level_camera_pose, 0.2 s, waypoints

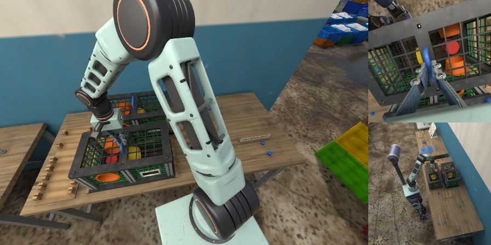R -292 571 364, 0 100 0, -98 0 -18, 11. Base. Head -20 50. Camera 820, 0 77 64, 100 0 0
R427643341500600500402500482011 B500500500 E500500

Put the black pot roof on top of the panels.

R427644341500600500402500482000
